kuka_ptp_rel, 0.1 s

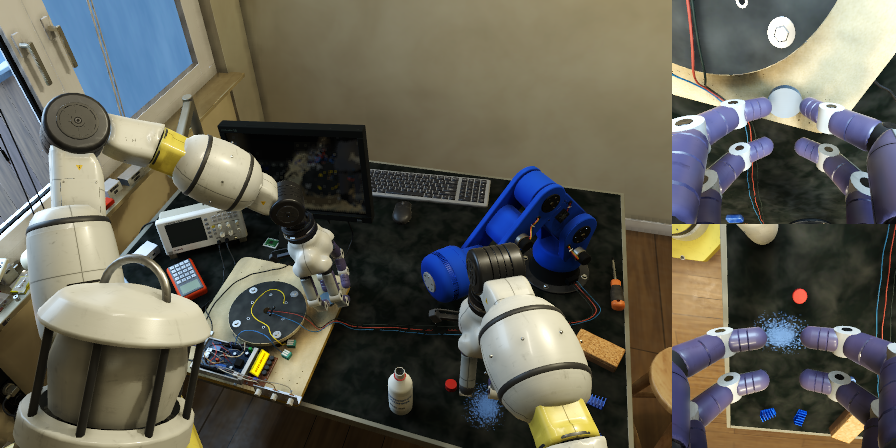R joints 97 -1 -85 66 -86 97 -161, 738 107 133, 0 0 -100, 67 75 0, 37, tips 29 -31 211, 29 31 211, -29 32 211, -29 -32 210. L joints -19 136 -1 119 -53 37 80, 604 536 74, 21 -13 -97, 52 85 -1, 34, tips 30 31 232, 29 -28 231, -29 -27 231, -29 28 231. Torso joints 480. Camera 223 -358 1202, 31 67 -67, 86 -49 -10

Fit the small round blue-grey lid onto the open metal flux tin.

R: GRIP(37.3)
L: PTP_REL {A1 -2.36, A2 0.29, A3 2.88, A4 -1.71, A5 -0.70, A6 4.10, A7 1.63}
L: GRIP(50.0)
L: SET_thumb({thumb_x 0.0, thumb_y 12.8, thumb_z 4.1})
L: SET_index({index_x 0.0, index_y -18.1, index_z 6.4})
L: SET_middle({middle_x 0.0, middle_y -18.3, middle_z 6.6})
L: SET_ring({ring_x 0.0, ring_y 17.8, ring_z 6.3})
